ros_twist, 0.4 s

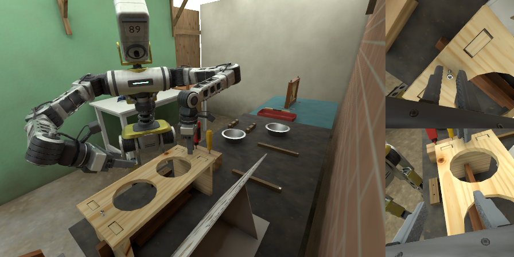R 499 -113 242, -42 70 -58, 86 50 -1, 72. L 433 136 187, -1 0 -100, 88 -48 -1, 22. Base. Camera 1041 -51 561, -87 29 -40, 33 94 -4

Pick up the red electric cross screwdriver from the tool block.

right_twist: {linear: {x: -0.110, y: 0.145, z: -0.024}, angular: {x: 0.02, y: 0.00, z: 0.00}}
right_gripper: {position: 0.072}
left_twist: {linear: {x: -0.032, y: 0.143, z: 0.085}, angular: {x: 0.00, y: 0.00, z: 0.00}}
left_gripper: {position: 0.038}
cmd_vel: {linear: {x: 0.000, y: 0.000}, angular: {z: 0.000}}
